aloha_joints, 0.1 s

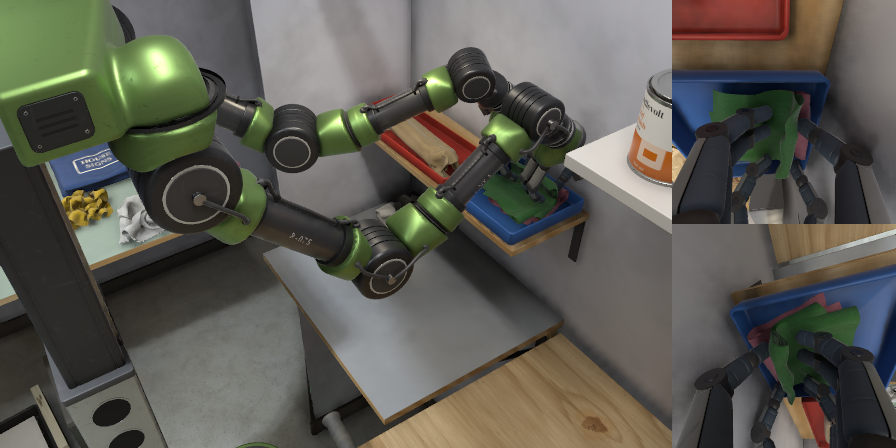R joints 3 38 89 3 -80 -169, 737 -224 1248, 13 17 -98, -98 16 -10, 26, tips 0 -22 145, 12 21 146, -12 21 146. L joints -29 51 63 -11 -67 -151, 741 -141 1246, 11 -21 -97, 99 -6 13, 27, tips 0 22 146, 12 -21 147, -12 -22 147. Torso joints 816. Base. Camera -50 -884 1997, 35 68 -64, 86 -50 -7
[-0.502, 0.885, 1.107, -0.187, -1.163, -2.641, 0.21, 0.000, 0.022, 0.146, 0.012, -0.021, 0.147, -0.012, -0.022, 0.147, 0.049, 0.658, 1.560, 0.059, -1.397, -2.954, 0.21, 0.000, -0.022, 0.145, 0.012, 0.021, 0.146, -0.012, 0.021, 0.146, 0.816, 0.000, 0.000, 0.000]

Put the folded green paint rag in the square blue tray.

[-0.498, 0.898, 1.118, -0.180, -1.179, -2.647, 0.24, 0.000, 0.026, 0.146, 0.012, -0.021, 0.147, -0.012, -0.022, 0.147, 0.049, 0.672, 1.572, 0.059, -1.417, -2.953, 0.21, 0.000, -0.023, 0.145, 0.012, 0.021, 0.146, -0.012, 0.021, 0.146, 0.816, 0.000, 0.000, 0.000]
